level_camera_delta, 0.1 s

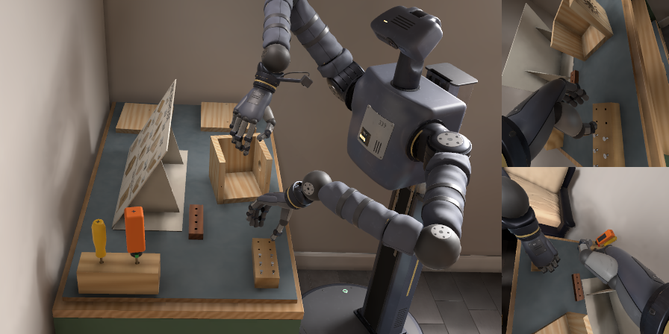R 67 795 1315, -1 100 -1, -51 -1 -86, 0, tips 53 89 72, 21 93 126, 4 87 122, -12 80 115, -27 58 101. L 117 994 1209, -28 94 -19, 56 0 -83, 47, tips 15 -16 124, 21 -78 126, 4 -77 126, -12 -78 121, -28 -80 109. Base. Camera 1093, 4 55 83, 100 -8 0

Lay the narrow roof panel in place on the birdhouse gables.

R471500541498508502500t500500500i500500500m500507503r499507504l502506504 L500500501500500500501t500500500i500500500m500500500r500500500l500500500 B500500500
